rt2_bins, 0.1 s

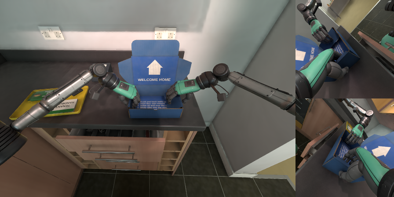R 513 -115 48, 13 20 -97, -2 98 20, 40, tips 14 20 124, 21 75 125, 4 75 125, -13 71 121, -28 74 109. L 503 102 27, 13 -1 -99, 7 100 0, 3, tips 16 -41 122, 21 -59 123, 4 -58 124, -13 -57 120, -28 -61 109. Base. Head 2 40. Camera 112 3 454, 72 3 -69, 4 -100 0

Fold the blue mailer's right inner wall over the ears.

0 128 128 128 128 128 128 155 128 127 128 128 128 128 128 128 128 128 128 128 128 128 128 128 128 128 128 128 128 255 128 128 128 128 128 128 128 128 128 128 128 128 128 128 128 128 128 128 128 128
